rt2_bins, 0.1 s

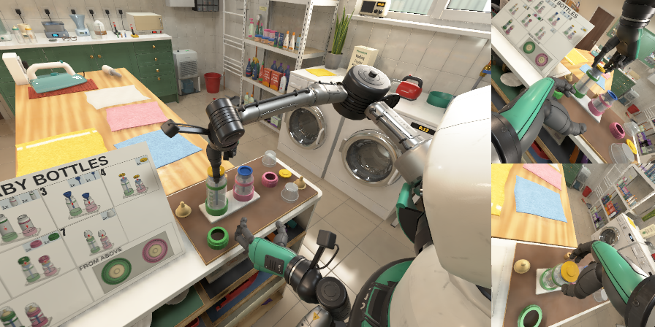R 533 -101 1033, 1 1 -100, 71 -71 0, 57, tips 14 11 124, 24 83 126, 7 82 125, -10 41 60, -22 40 54. L 365 -85 958, 60 -73 -34, -77 -63 0, 70, tips 15 -4 125, 24 -89 126, 6 -90 126, -10 -40 66, -21 -39 60. Base. Camera 198 234 1420, 46 -64 -61, -78 -62 6

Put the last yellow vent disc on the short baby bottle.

0 127 128 132 128 128 128 101 128 128 128 128 128 128 128 128 128 128 129 128 128 128 129 128 128 128 128 128 128 68 128 128 128 128 128 128 128 128 128 128 128 128 128 128 128 128 128 128
